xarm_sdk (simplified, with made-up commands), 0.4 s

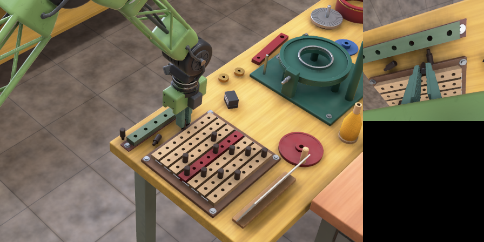R 897 -56 20, 0 0 -100, 100 0 0, 13. Camera 75 -783 1134, 53 47 -71, 69 -72 4
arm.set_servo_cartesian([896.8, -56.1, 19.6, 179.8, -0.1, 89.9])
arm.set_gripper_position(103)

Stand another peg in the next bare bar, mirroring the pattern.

arm.set_servo_cartesian([898.6, -59.2, 68.5, 179.7, -0.1, 89.9])
arm.set_gripper_position(0)
